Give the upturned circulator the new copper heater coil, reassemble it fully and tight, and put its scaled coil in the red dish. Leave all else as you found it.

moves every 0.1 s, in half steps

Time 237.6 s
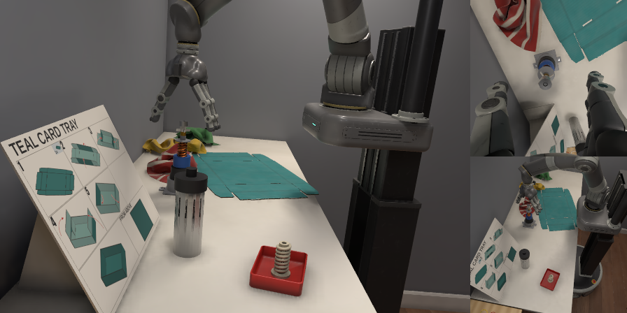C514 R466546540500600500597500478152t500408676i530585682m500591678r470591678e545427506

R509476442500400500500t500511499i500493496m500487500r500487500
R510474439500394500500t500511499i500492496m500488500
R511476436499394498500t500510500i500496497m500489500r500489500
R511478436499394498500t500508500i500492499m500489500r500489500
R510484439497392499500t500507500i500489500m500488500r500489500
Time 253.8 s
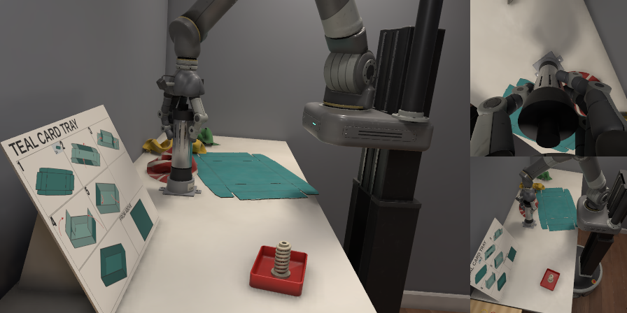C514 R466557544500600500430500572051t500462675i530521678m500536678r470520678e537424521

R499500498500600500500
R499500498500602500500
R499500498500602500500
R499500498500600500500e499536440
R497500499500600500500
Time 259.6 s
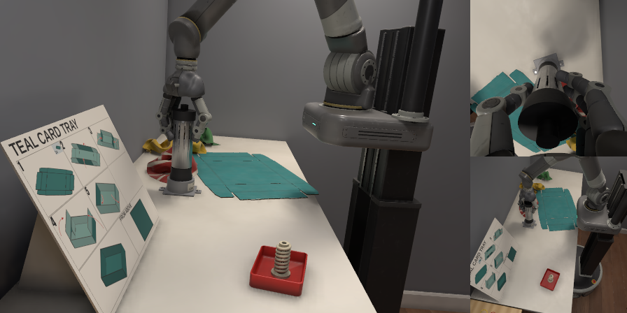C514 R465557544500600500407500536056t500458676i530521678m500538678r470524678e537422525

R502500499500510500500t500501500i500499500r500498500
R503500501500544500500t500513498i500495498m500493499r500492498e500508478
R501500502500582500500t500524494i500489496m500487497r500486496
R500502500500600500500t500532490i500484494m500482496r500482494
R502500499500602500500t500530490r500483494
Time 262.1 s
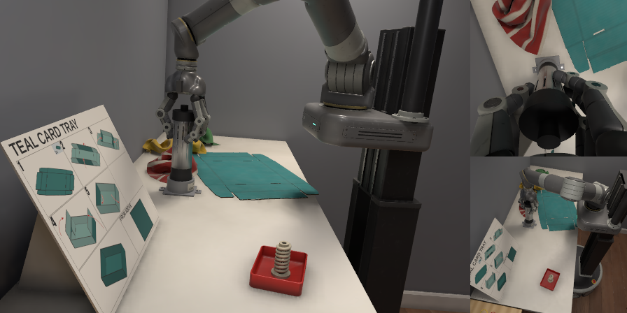C514 R466558545500600500599500483051t500462676i530516678m500536678r470522679e534455483

hold
hold
R500500500500500500500
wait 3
R500500500500500500500
hold
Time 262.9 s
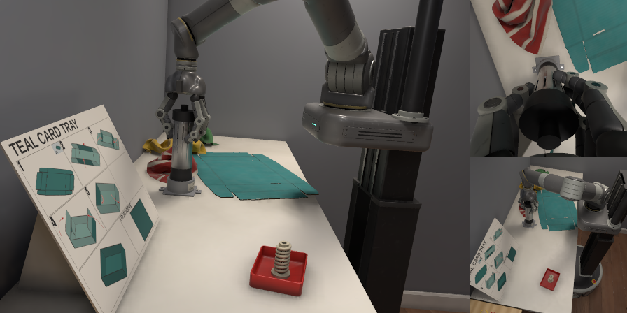C514 R466558545501600500599499484051t500462676i530516678m500536678r470522679e534454483

hold
hold
R499500498501506502500t500525493i500490496m500484496r500485495
R500500496501510502500t500510498i500496499m500494499r500494498
R499500494500508500500t500499500i500501500m500501500r500501500
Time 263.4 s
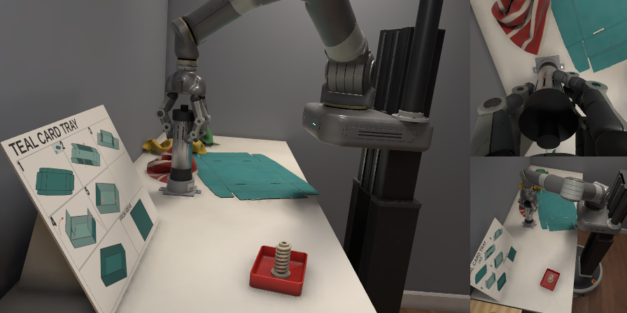C514 R466558545500600500598500481053t500461676i530516678m500537679r470523679e534455482

R497500495500506500500t500498500i500502500m500502500r500502500
Rt500497500i500504500m500503500r500503500
R500498496t500500499i500501500m500499500r500499500
R500488496t500496500i500506500m500503500r500504500
R498472496t500488500i500522500m500511500r500522499
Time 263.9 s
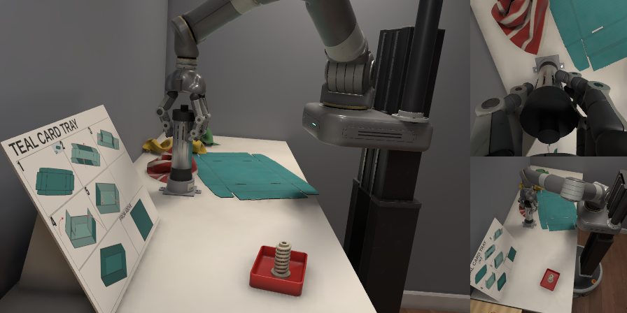C514 R465556544500600500598500479059t500458676i530522679m500540679r470527679e535455482

R499446498t500478500i500535498m500519499r500526499
R500426500t500481500i500536498m500517499r500526499
R501414502t500490500i500522499m500509499
R501408502t500499500i500507500m500501500r500507500
R509410500500496500500i500499501
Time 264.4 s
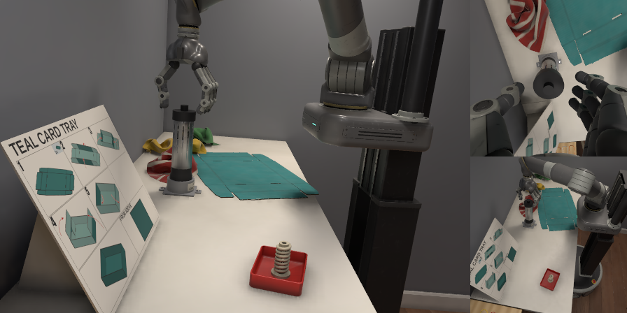C514 R465536544500600500598500479094t500440676i530558677m500557678r470555678e542445485

R521420501500486500500
R542436503499472498500
R564452506501458497500t500501500
R575468507501452497500
R574480505499452498500
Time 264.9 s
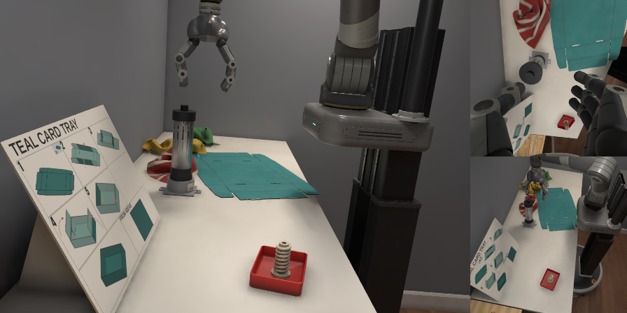C514 R481520545499600500599501513091t500442676i530556678m500556678r470556678e560431493

R558488504499462498500
R538494503501474497500
R516498501e518488513
R504500500501496497500e504494507
Re498500501
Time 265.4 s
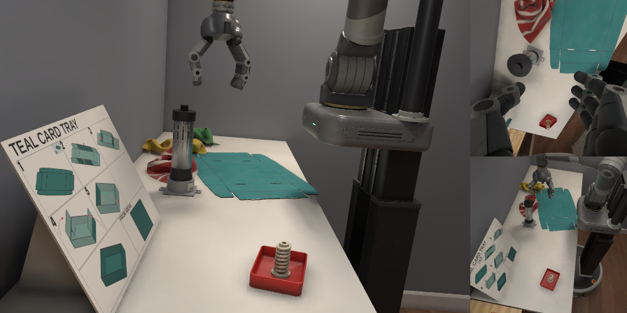C514 R488518546500600500596500529091t500442676i530556678m500556678r470556678e571426497

hold
hold
hold
hold
hold
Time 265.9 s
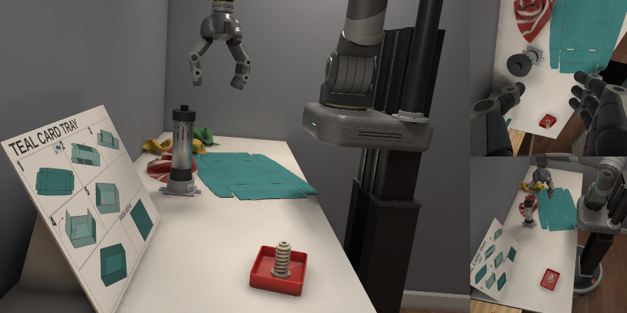C514 R488518546500600500596500529091t500442676i530556678m500556678r470556678e570426497

hold
hold
hold
hold
hold
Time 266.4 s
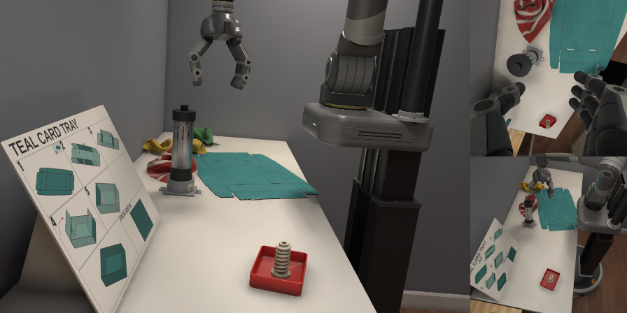C514 R488518546500600500596500529091t500442676i530556678m500556678r470556678e570426497

done
